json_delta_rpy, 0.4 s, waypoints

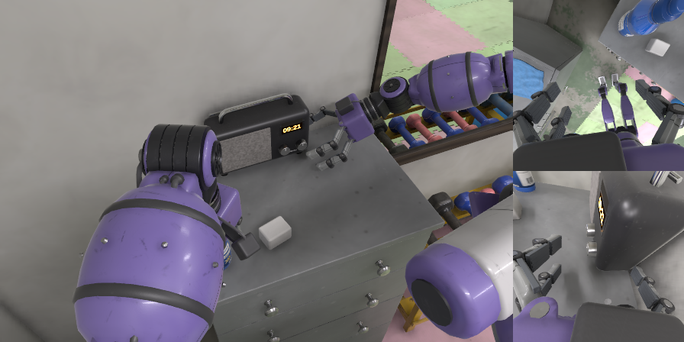R 570 -434 44, 73 46 -50, 54 -84 0, 128. L 535 71 242, 0 0 -100, 0 -100 0, 128. Camera 310 312 811, 33 -59 -74, -90 -43 -6

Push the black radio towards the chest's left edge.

{"right": {"position": {"x": 1.8, "y": 23.1, "z": 0.2}, "rotation": {"roll": 0.0, "pitch": 0.0, "yaw": 0.3}}, "left": {"position": {"x": -0.1, "y": 0.2, "z": 0.1}}}
